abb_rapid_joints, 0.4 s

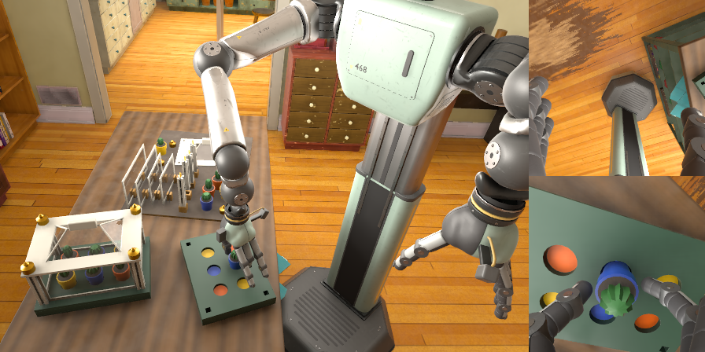R joints 77 16 -109 81 -64 -9 65, 513 -63 59, 0 1 -100, -1 100 1, 49, tips 0 -34 145, 23 91 139, 0 32 147, -23 91 139. L joints 144 61 -139 116 -81 21 -110, 448 383 377, -1 0 -100, 40 -92 0, 126, tips 0 76 145, 23 -74 147, 0 -74 147, -23 -74 147. Torso joints 925. Base. Camera 931 440 847, -56 -56 -61, -74 67 6
T_ROB_R: MoveAbsJ [76.8,15.6,-109.4,80.9,-64.5,-9.1,65.0], vmax, fine, tool0;
T_ROB_R: g_MoveTo 48.7;
T_ROB_R: Set_thumb [0.0,-34.1,144.7];
T_ROB_R: Set_index [23.0,90.6,138.9];
T_ROB_R: Set_middle [0.0,32.4,146.5];
T_ROB_R: Set_ring [-23.0,90.6,138.9];
T_ROB_L: MoveAbsJ [143.7,60.9,-138.8,115.8,-80.7,21.3,-110.2], vmax, fine, tool0;
T_ROB_L: g_MoveTo 126.1;
T_ROB_L: Set_thumb [0.0,75.7,144.9];
T_ROB_L: Set_index [23.0,-74.1,146.5];
T_ROB_L: Set_middle [0.0,-74.1,146.5];
T_ROB_L: Set_ring [-23.0,-74.1,146.5];
Set_torso [924.7];
Set_base [0.0,0.0,0.0];

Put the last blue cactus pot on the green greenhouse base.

T_ROB_R: MoveAbsJ [77.8,16.3,-108.7,82.5,-65.7,-8.9,65.9], vmax, fine, tool0;
T_ROB_R: g_MoveTo 53.9;
T_ROB_R: Set_thumb [0.0,-36.6,144.7];
T_ROB_R: Set_index [23.0,100.1,130.8];
T_ROB_R: Set_middle [0.0,34.5,146.5];
T_ROB_R: Set_ring [-23.0,100.2,130.8];
Set_base [0.1,-0.1,0.0];
